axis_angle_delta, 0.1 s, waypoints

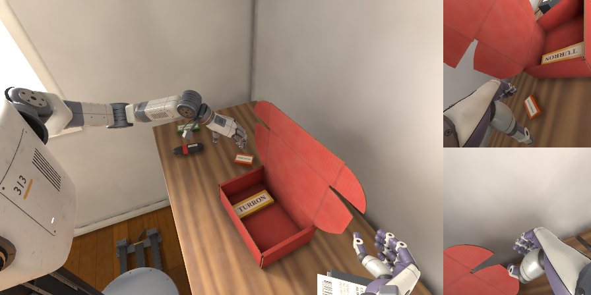R 726 -282 247, 33 90 -28, 94 -34 0, 32, tips 15 23 124, 21 70 125, 4 71 126, -12 71 122, -27 73 109. L 602 222 133, 21 18 -96, -79 61 -6, 96, tips 15 8 124, 21 -102 125, 4 -102 125, -12 -103 121, -28 -101 104. Camera 383 -387 735, 21 69 -69, 94 -35 -6

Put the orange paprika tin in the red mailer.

right position: 0.0 0.0 0.0; rotation: -0.02 -0.77 -0.64 0.3; thumb: 0.0 -0.1 0.0; index: 0.0 -0.1 0.0; middle: 0.0 -0.1 0.0; ring: 0.0 0.1 0.0; little: 0.0 0.0 0.0
left position: 3.7 -0.1 -2.0; rotation: 0.14 0.05 0.99 1.3; gripper: 9.5; thumb: 0.0 0.0 0.0; index: 0.0 0.0 0.1; middle: 0.0 0.0 0.0; ring: 0.0 0.0 0.0; little: 0.0 -0.1 0.0
